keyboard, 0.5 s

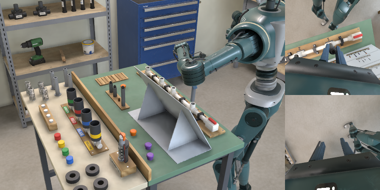R 586 846 1959, 1 100 -1, 67 -1 -74, 50. L 267 822 1443, 37 93 -1, -2 -1 -100, 20. Base. Camera 997, 0 52 85, 100 -1 0

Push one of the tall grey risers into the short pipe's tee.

L> d2 f7 x20
